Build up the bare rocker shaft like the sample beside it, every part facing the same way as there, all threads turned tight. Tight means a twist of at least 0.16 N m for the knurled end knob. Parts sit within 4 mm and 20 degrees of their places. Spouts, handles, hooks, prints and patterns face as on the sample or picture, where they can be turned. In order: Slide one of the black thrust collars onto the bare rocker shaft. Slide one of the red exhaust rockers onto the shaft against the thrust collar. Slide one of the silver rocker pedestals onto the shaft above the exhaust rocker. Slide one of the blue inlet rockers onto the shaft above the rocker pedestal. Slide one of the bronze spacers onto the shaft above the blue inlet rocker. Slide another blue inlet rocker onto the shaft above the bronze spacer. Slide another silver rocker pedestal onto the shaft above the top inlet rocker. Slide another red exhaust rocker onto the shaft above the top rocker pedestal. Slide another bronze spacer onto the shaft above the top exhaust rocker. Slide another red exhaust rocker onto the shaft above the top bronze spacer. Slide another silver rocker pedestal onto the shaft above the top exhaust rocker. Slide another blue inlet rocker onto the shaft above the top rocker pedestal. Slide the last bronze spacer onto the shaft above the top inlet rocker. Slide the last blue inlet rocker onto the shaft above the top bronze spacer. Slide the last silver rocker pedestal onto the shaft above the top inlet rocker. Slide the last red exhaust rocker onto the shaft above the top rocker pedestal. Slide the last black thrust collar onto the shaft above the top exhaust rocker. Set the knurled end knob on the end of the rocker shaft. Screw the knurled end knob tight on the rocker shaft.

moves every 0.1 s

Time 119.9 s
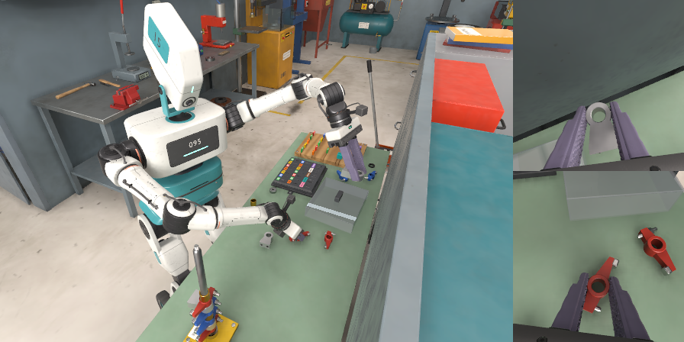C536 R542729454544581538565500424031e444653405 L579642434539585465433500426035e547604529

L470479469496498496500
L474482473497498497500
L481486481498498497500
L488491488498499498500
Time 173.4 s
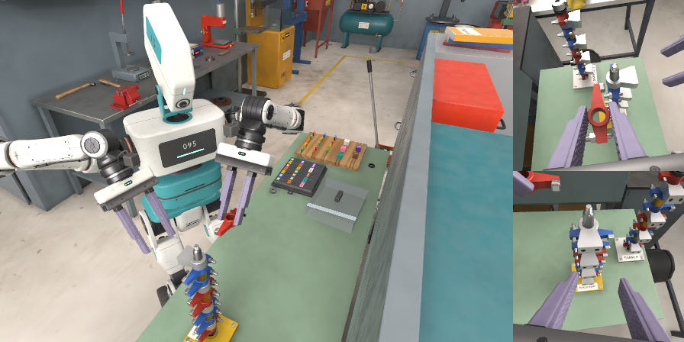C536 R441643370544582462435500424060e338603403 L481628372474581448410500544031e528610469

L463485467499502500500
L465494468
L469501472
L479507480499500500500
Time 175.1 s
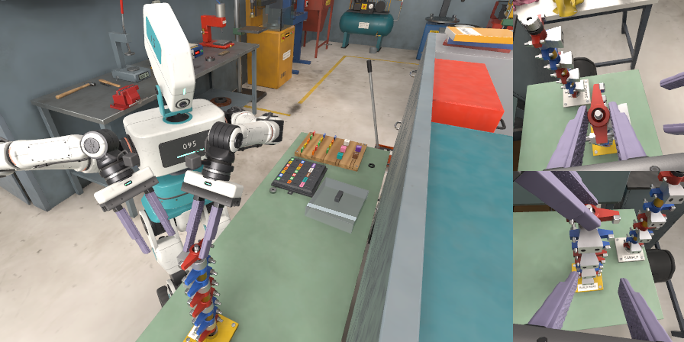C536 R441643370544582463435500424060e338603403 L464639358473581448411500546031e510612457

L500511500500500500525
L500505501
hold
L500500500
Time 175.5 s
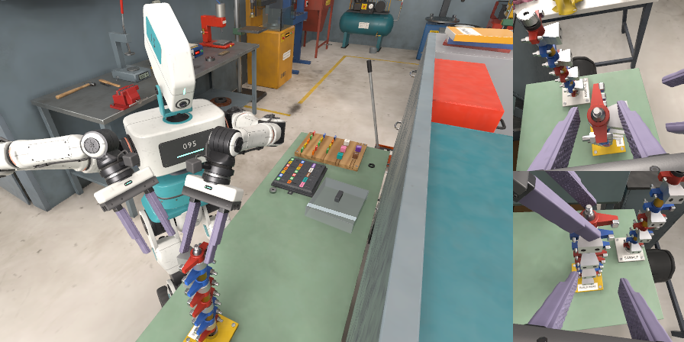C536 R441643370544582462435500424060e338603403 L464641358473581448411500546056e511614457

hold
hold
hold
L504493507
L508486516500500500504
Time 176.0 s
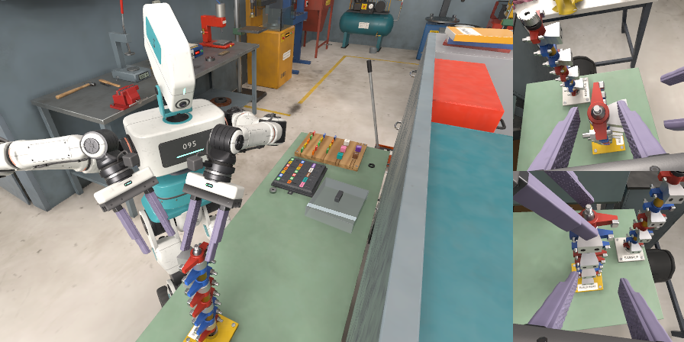C536 R440643370544582463435500424060e338603403 L465639360473581448411500546056e512613457

L516481526
L524481533501499500500
L533492535501497500500
L540504534502495500500
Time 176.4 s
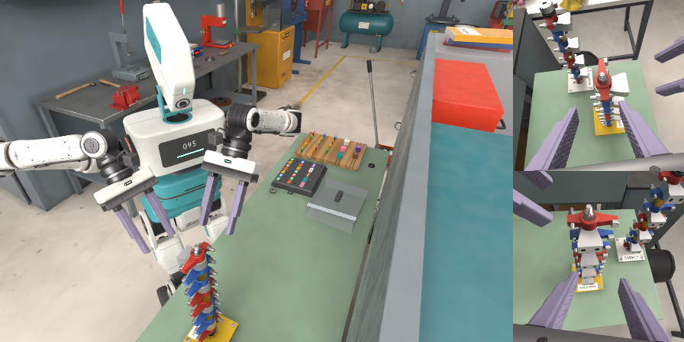C536 R440643371544582463435500424060e338603403 L477634374475581447410501543060e525611467

L544514532503494500500
L545517531502494500500
L546519530502494499500e531509534
L546518530503493499500
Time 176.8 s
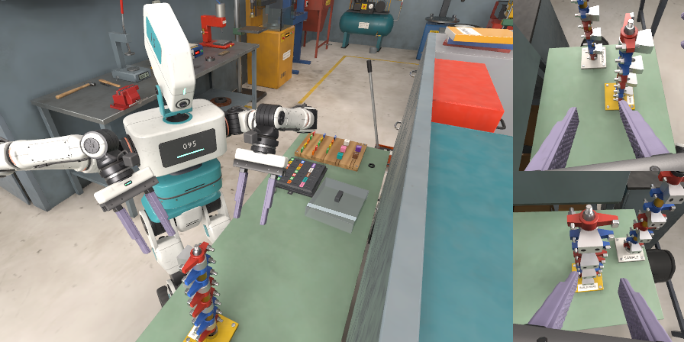C536 R441643371544582463435500424060e338603403 L497641387481582447406500534060e541616481

L545518530503493499500
L545519530503494500500
L545518530502494500500
L545518531502493499500
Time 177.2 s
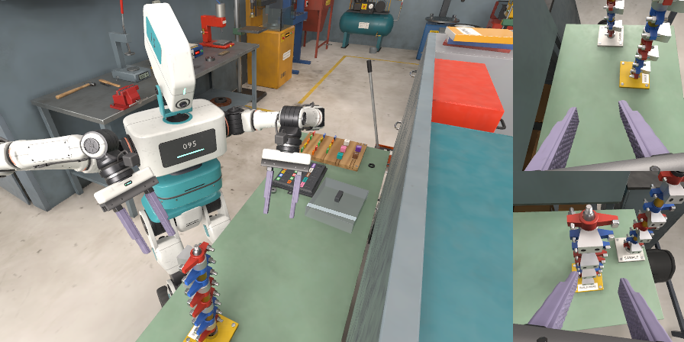C536 R441643370544582463435500424060e338603403 L517649400487584447403500524060e551622497

L544517531502493499500
L544518531503493500500
L545518531503492500500
L544518531503491499500
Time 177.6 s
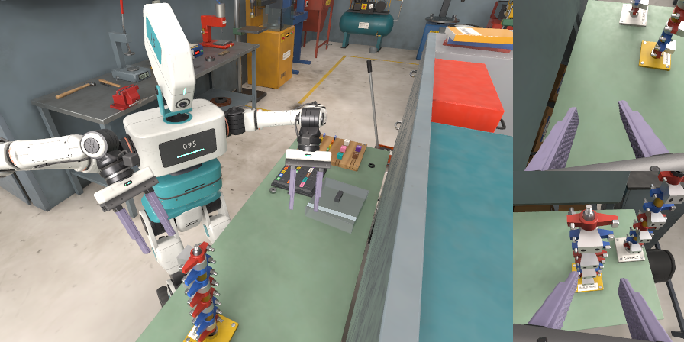C536 R441643370544582463435500424060e338603403 L537656413493586449401500512060e556627513

L544518531502490499500
L543518532502490500500e501506537
Re500497502 L544518533502489500500
L543518534502488500500
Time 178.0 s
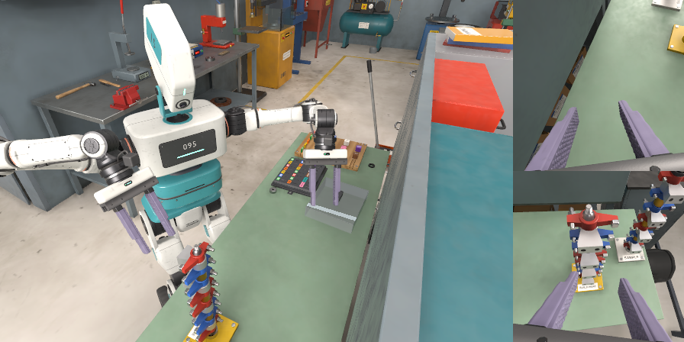C536 R441643370544582463435500424060e338603403 L556664427501587451400500496060e557631529

L542519534502486500500
L542519534503485500500
L542519535503484500500
L541519537502482500500
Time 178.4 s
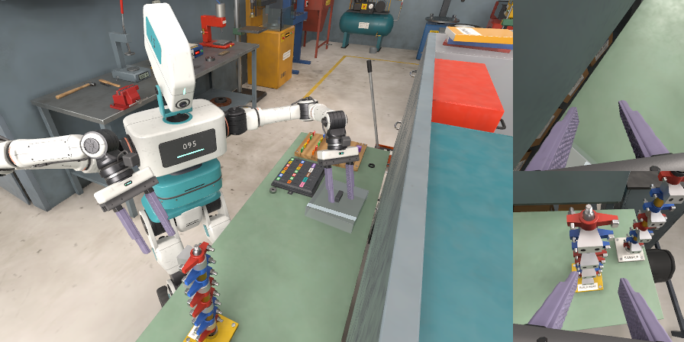C536 R441643370544582463435500424060e338602403 L574673442512589455404500473060e556634542

L540519539502480500500
L539519539502479501500
L538519540502476501500
L537519542502474501500
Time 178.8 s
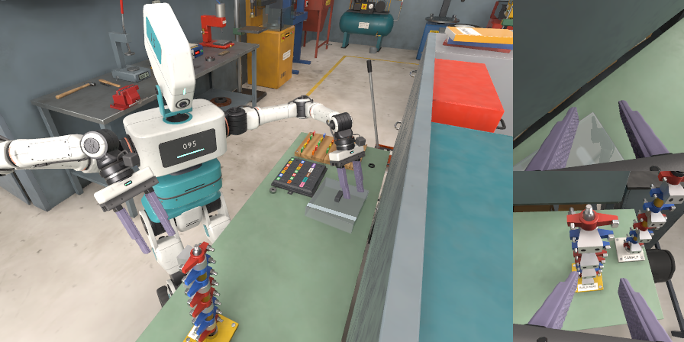C536 R441643370544582463435500424060e338602403 L591681460525590464418499443060e552636553

L535519544502474500500
L533519545501475500500
L531518546500476499500
L530517547499477498500
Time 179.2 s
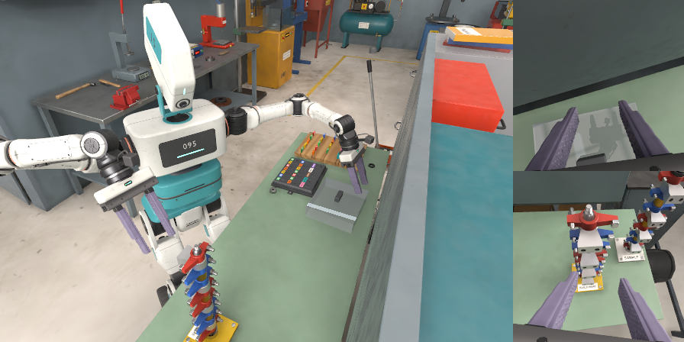C536 R441643370544582463435500424060e338602403 L606689479536590476445500417060e548637561

L529516548499478498500
L529516548499479497500
L528516549500480497500
L527515550500480496500e491500513
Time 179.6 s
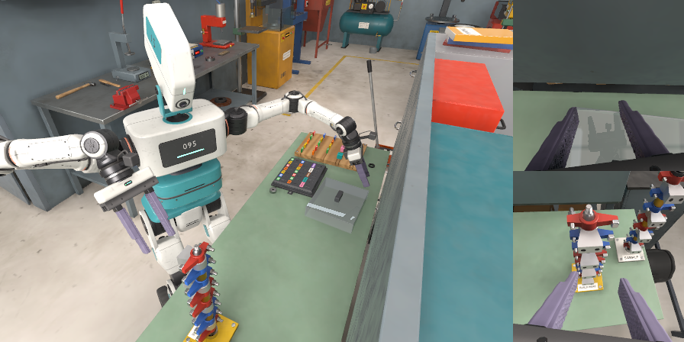C536 R441643370544582463435500424060e338602403 L619696501545588488474500404060e544636569

L526515550499481496500e491502513
L525515550499481495500e493500511
L525514551500482495500e494499508
L524513551501483495500e496500506
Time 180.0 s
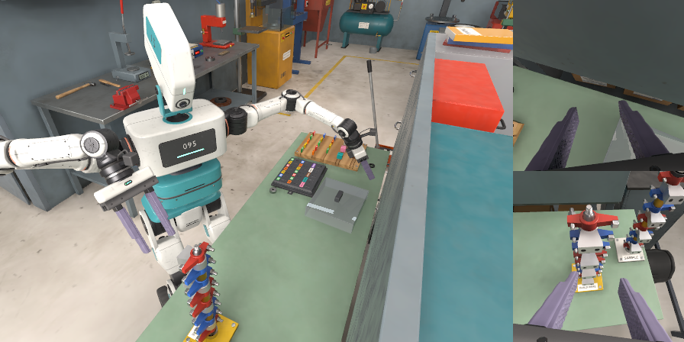C536 R441643370544582462435500424060e338602403 L630703523553585501501500400060e540636573

L523514552501483494500
L523513552501483494500
L523513553502483494500
L522513552502483494500
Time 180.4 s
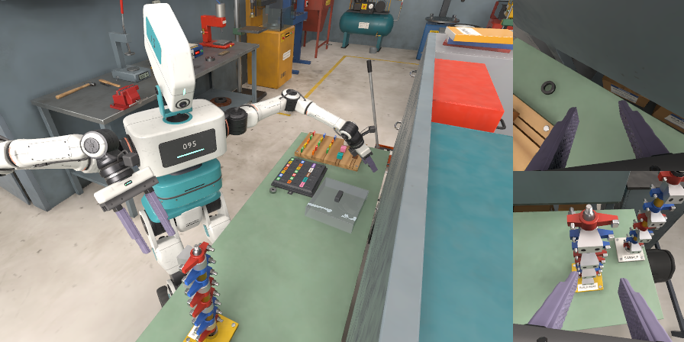C536 R441643370544582463435500424060e338602403 L640709546558580517527500404060e540636574

L522513552502484494500
L520512549502485494500
L512507530502491496500
L504502509501497499500
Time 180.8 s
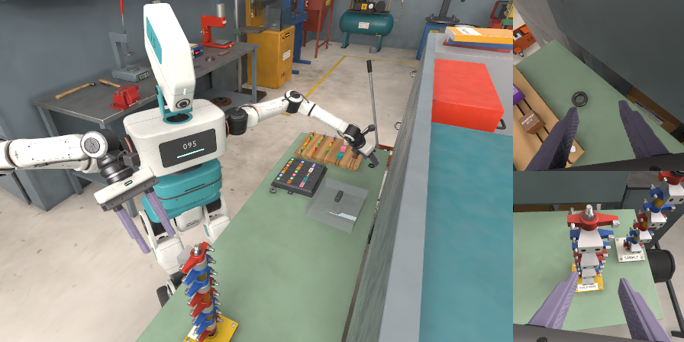C536 R441643371544582462435500424060e338602403 L647713562559575528543500410060e542637571

hold
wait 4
L500500499
hold
hold
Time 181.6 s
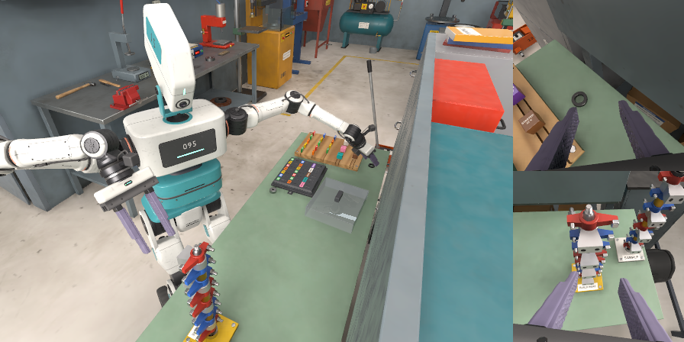C536 R441643370544582462435500424060e338602403 L647713562559576529543500410060e542637571

hold
L507505518501494498500
L514509535502489496500
L513509533502490497500
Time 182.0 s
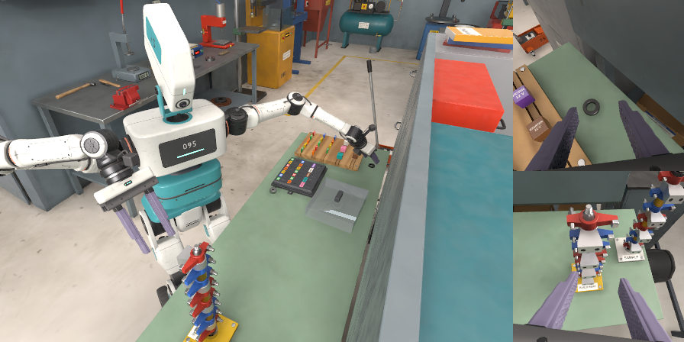C536 R441643370544582462435500424060e338602403 L651715571558573536552500415060e544638568

L508505522501494498500
L503501511501497499500
L501500503
hold
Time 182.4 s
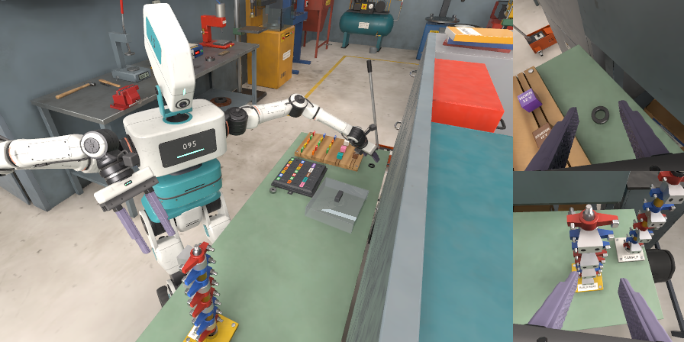C536 R441643370544582462435500424060e338602403 L653716575558572539556500417060e546639565

hold
L505508504
L509516507
L511522507
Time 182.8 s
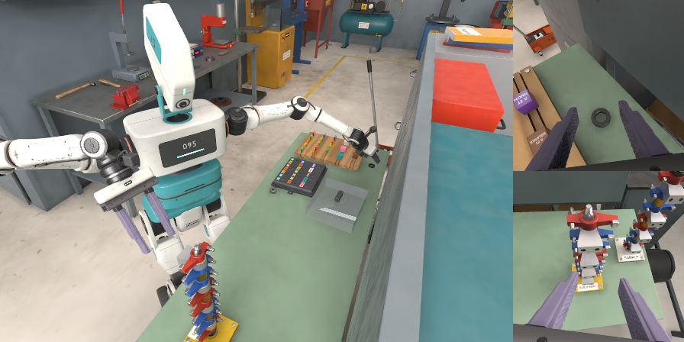C536 R441643370544582462435500424060e338602403 L655721577557572539556500417060e548641562

L509523506
L506520504
L503516502500500500460
L501510500500500500460
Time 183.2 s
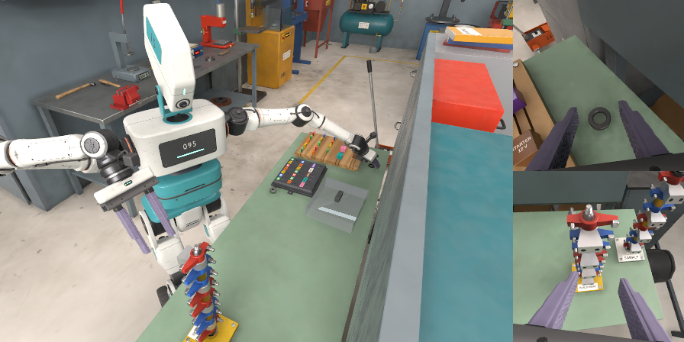C536 R441643370544582462435500424060e338602403 L657729579557572539556500417060e551646554

L500504500500500500460
L499501500500500500460
L499500500500500500467
hold
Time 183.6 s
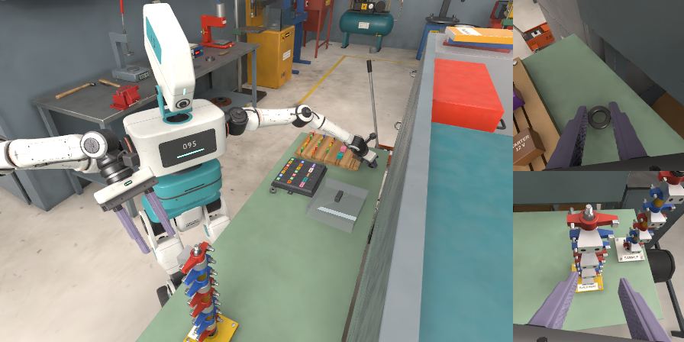C536 R441643370544582462435500424060e338602403 L657729578558572539556500417033e551646554

L500500500
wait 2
L500490499
L498479497500501500500
L491470490500504500500
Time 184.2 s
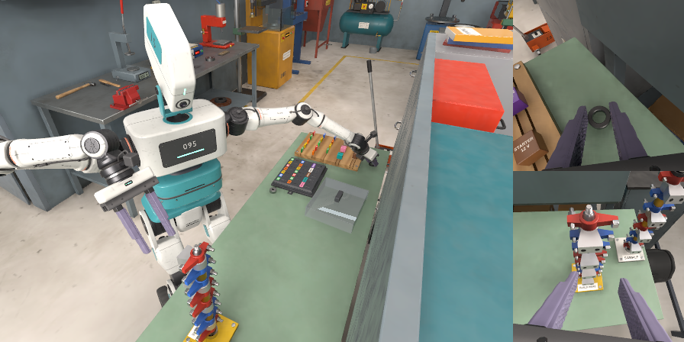C536 R441643370544582462435500424060e338602403 L657725578558572538555500417033e550644557

L484467481500507500500
L478470470500511500500
Re499500500 L472476461500515500500e472490537
L468480457500516500500e472495533
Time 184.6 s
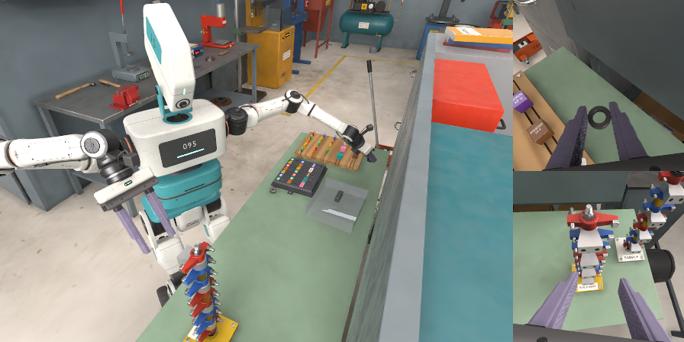C536 R441643370544582462435500424060e338602403 L648712566563572529541501409033e540637573

L467482456499516500500
L467482457499516501500
L467482457500516501500
L466482456500517500500
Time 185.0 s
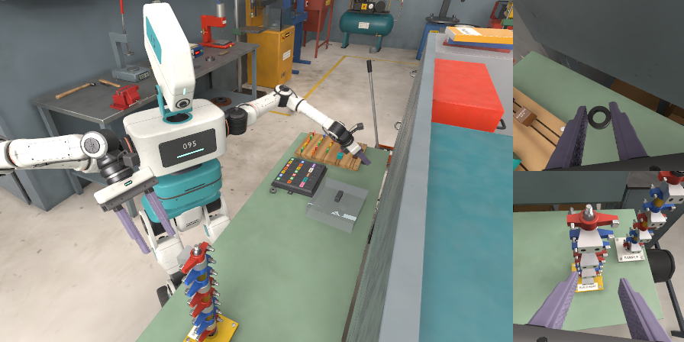C536 R441643370544582462435500424060e338602403 L633704547568572513519500402033e530634583

L466483456500517501500
L466483456500516501500e486497510
L466483456500516501500e488501509
L466482456500517501500e489499508
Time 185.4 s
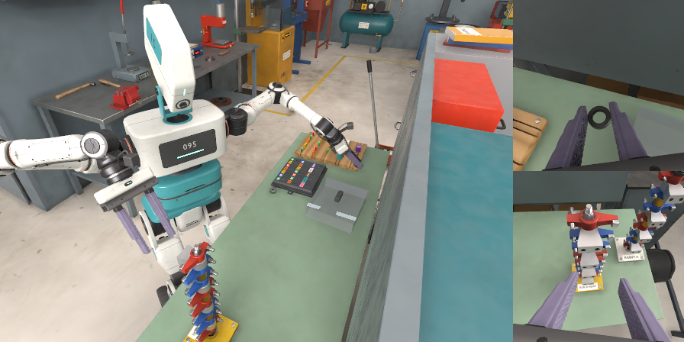C536 R441643370544582463435500424060e338602403 L618696529570572497495501400033e524633588

L465482456499517501500
L465484456499516501500
L466482456500516500500
L465482456500516500500
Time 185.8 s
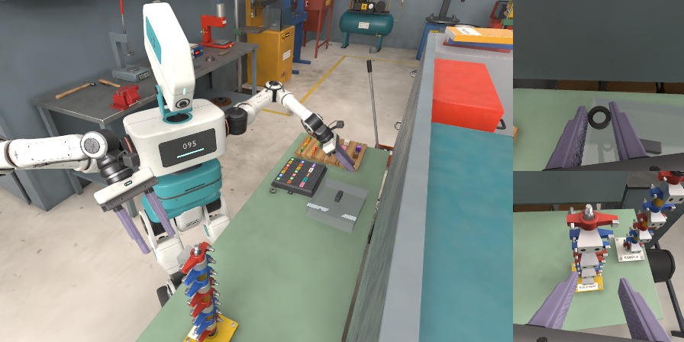C536 R441643370544582463435500424060e338602403 L603688510567572480471500404033e522632589

L465482457500516501500e504502498
L465482457500517501500e507505496
L465482457500517500500
L465482457499516500500
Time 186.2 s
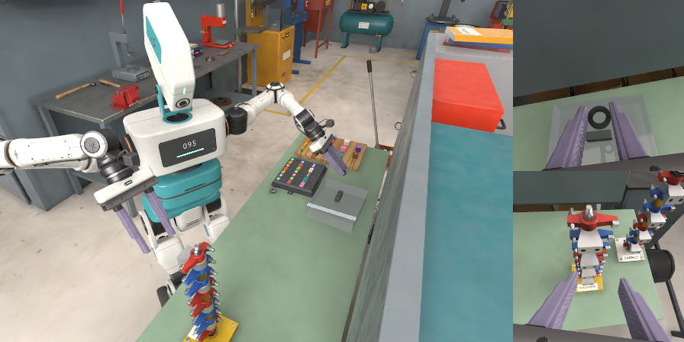C536 R441643371544582462435500424060e338602403 L587680491560572464448501415033e525633587

L465482458499516500500
L465481458500516500500
L464481458500516501500
L464482458500516501500
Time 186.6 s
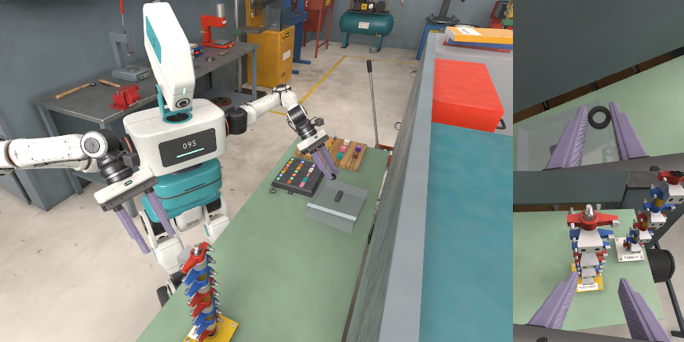C536 R441643370544582462435500424060e338602403 L571671473549572451429500429033e533633580

L464482458500516500500
L465481458499516500500
L464481458499516500500
L464481458500516500500
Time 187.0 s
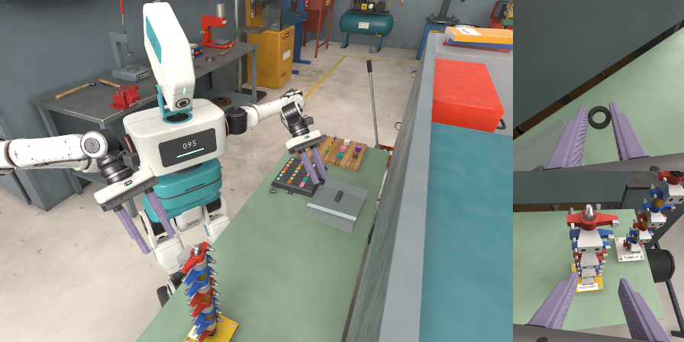C536 R441643370544582462435500424060e338602403 L555663455536572441414500448033e545635566

L464482459500516500500
L464482459500516500500
L463481459499516500500e517497453
L463481459499516501500e513494452
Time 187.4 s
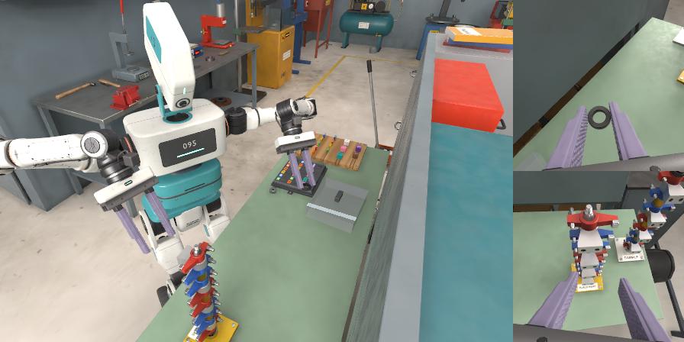C536 R441643370544582462435500424060e338602403 L539655437521572434404500470033e555635545

L464481460499516500500e509492453
L463481460500516500500
L463481460500516500500
L463481460499516500500
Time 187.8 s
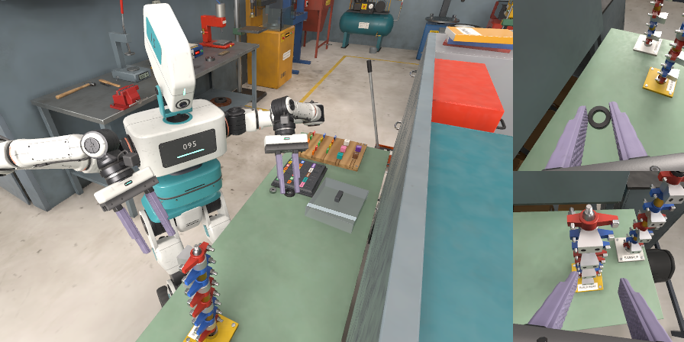C536 R441643370544582462435500424060e338602403 L523647420504573431400500494033e558631522

L463481461499516500500
L464481461499516500500
L464481461499516501500
L463481461499516501500
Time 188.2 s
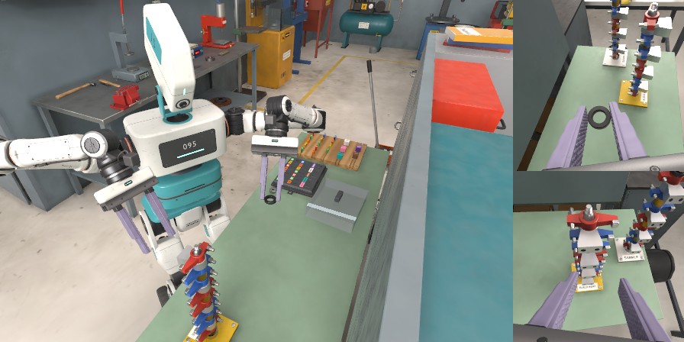C536 R441643370544582462435500424060e338602403 L507639403487573432402500519033e554627501

L463481461499516500500
L464481461499515500500
L464481462499515500500
L463482462499515500500
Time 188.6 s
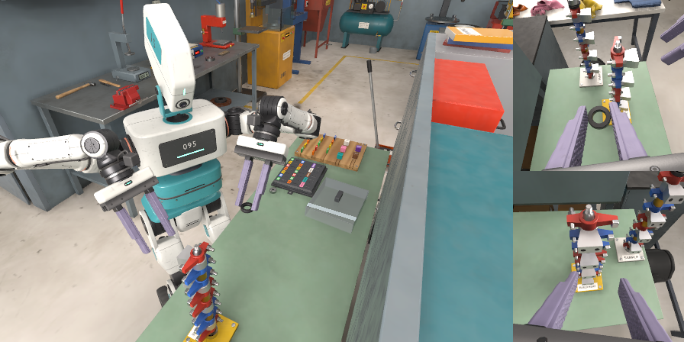C536 R441643370544582462435500424060e338602403 L490631386471573438409500542033e543623482

L466484464499514500500
L479491477499509500500
hold
hold
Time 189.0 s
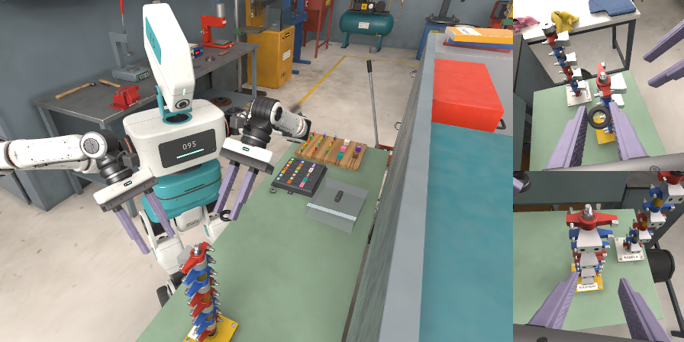C536 R440644370544582462435500424060e338602403 L480626376463572442416500554033e534619471

L502500501
hold
hold
L484498483500505500500
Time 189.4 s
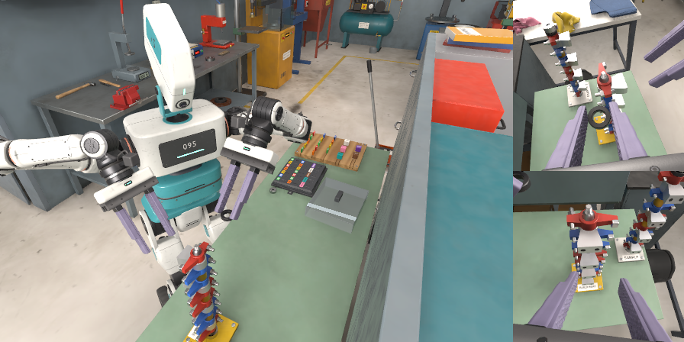C536 R440643370544582462435500424060e338602403 L481627376463572442416500554033e534620471

L469497467500510500500
L463500462500510500500
L469504466499508500500
L480507477499505500500
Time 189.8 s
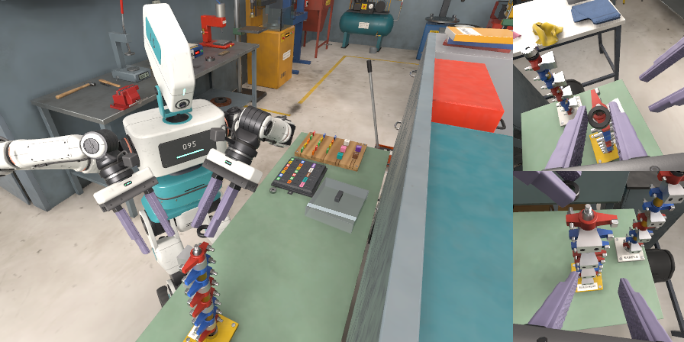C536 R440644370544582462435500424060e338602403 L467627362454572448424499566033e517616459

L489509487499502500500
L496506494499501500500
L499502498
hold
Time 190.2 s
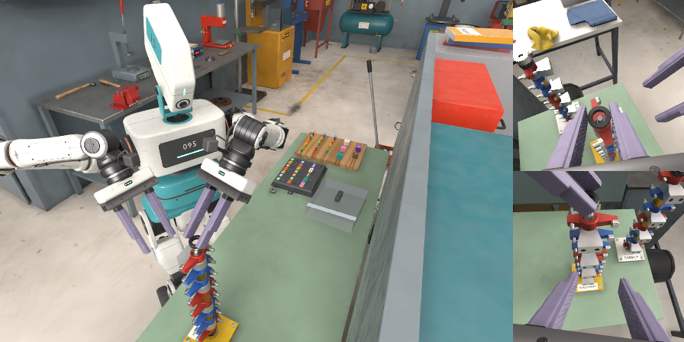C536 R441643370544582462435500424060e338602403 L464629359453572449426500567033e513617457

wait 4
L500499501
hold
hold
hold
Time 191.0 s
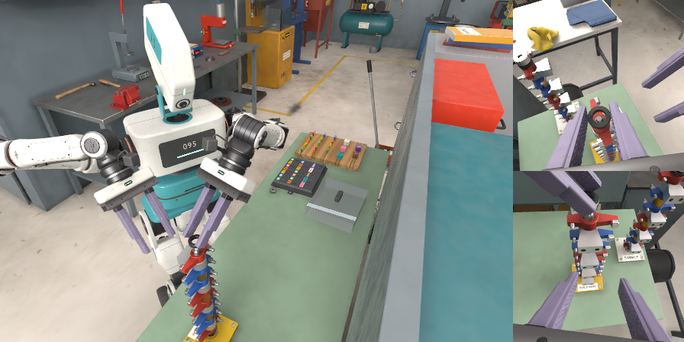C536 R441643370544582462435500424060e338602403 L464629359453572449426500567033e513617457

L500506499
L499511498
L500513499
L500511500
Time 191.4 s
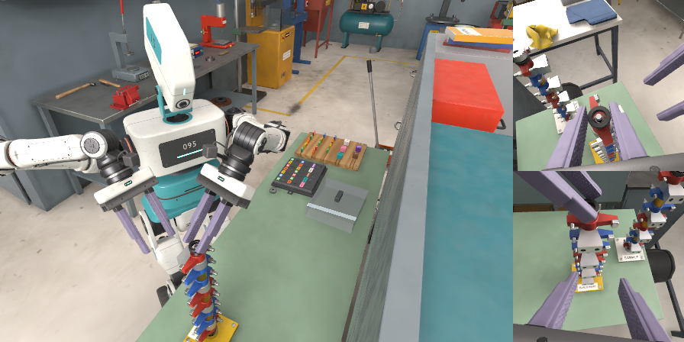C536 R441643370544582463435500424060e338602403 L464633358453572449426500567033e514619457

L500510500
L500509500500500500525
hold
L500502500
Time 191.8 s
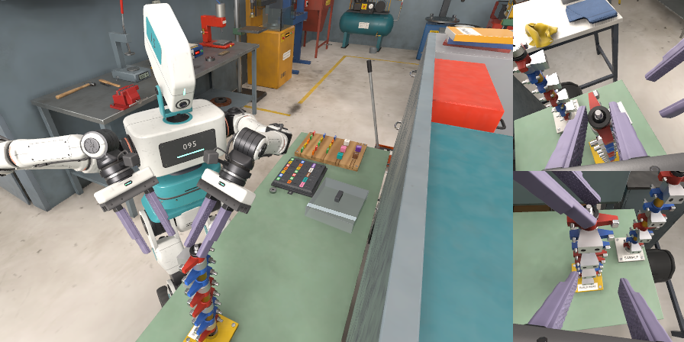C536 R441643370544582463435500424060e338602403 L464636358453572448426500567033e516622457

hold
hold
hold
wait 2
L505493506
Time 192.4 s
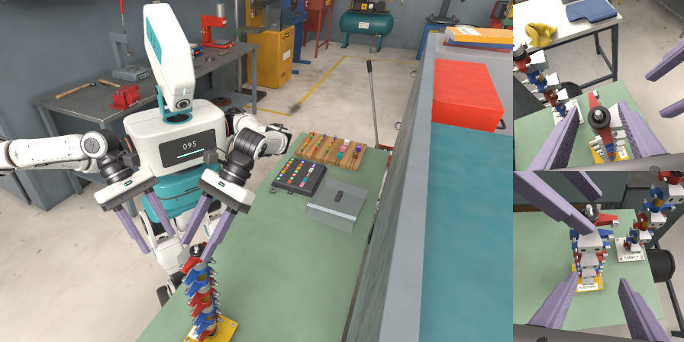C536 R441643370544582462435500424060e338602403 L464636358453572449426500567058e516622457

L512486514
L519482523500501500500
L521485530500503500500
L519498535499506501500
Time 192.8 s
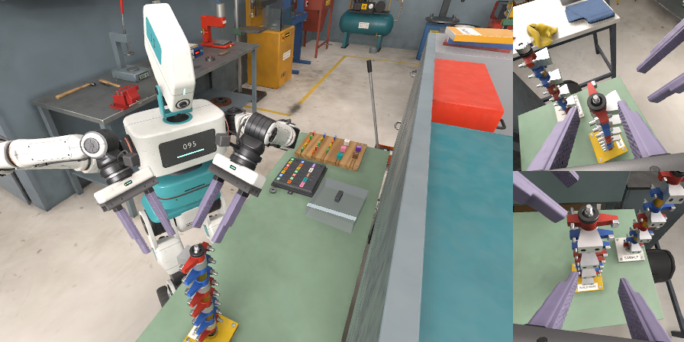C536 R441643370544582463435500424060e338602403 L471630367453572449427500568058e524620462

L516514539499509502500
L514525541499511502500
L513532543499512502500
L512534543500511502500
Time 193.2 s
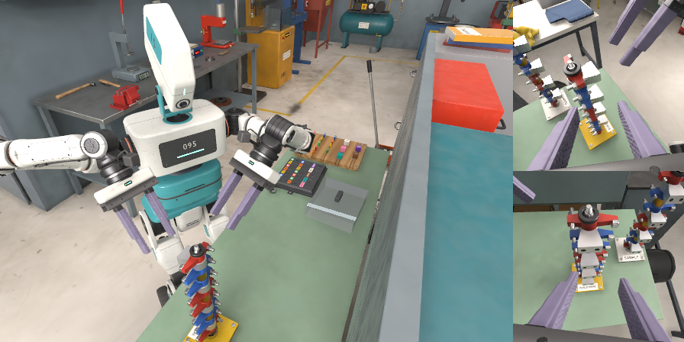C536 R441643370544582463435500424060e338602403 L478639385444569455438501578058e540633474

L512534543500511502500
L513533544500510502500
L514533544500509501500
L514532544499508501500
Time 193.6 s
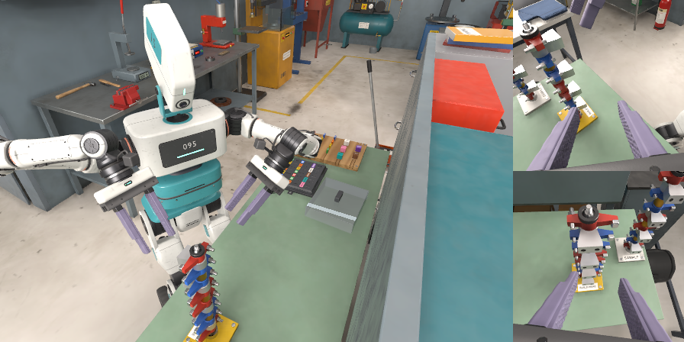C536 R441643370544582463435500424060e338602403 L484653404437568462449501586058e549646490

L513533544500507502500
L514532544500505502500
L515531544500504501500
L515531544500503501500
